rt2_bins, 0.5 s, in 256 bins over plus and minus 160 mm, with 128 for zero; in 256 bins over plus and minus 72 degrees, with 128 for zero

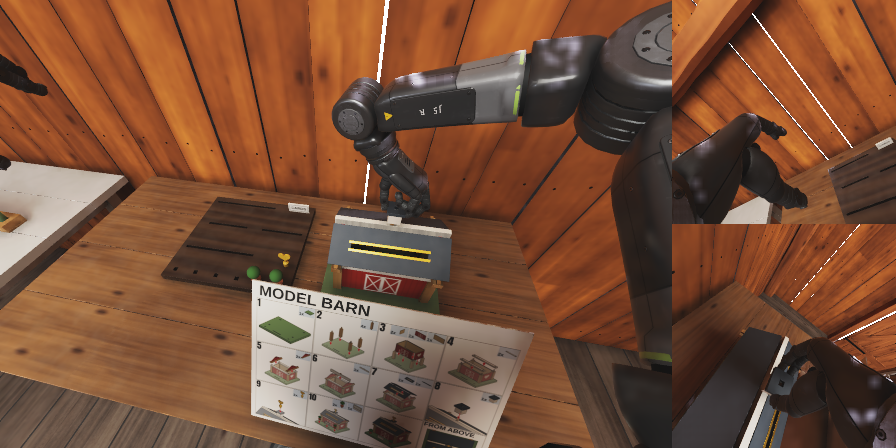R 463 -158 1060, 4 7 -100, -28 -96 -7, 33, tips 14 24 126, 23 72 125, 3 72 124, -10 40 66, -22 39 60. L 407 369 1287, 49 -9 -87, -85 15 -50, 89, tips 15 6 124, 23 -97 127, 7 -99 126, -10 -40 66, -21 -39 60. Base. Head -4 46. Camera 78 -3 1430, 68 -5 -73, -7 -100 0

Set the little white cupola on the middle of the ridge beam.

0 127 129 119 128 128 128 207 128 128 128 128 128 128 128 128 128 128 128 128 128 128 128 128 128 128 128 128 128 17 128 128 128 128 128 128 128 128 128 128 128 128 128 128 128 128 128 128 128 128
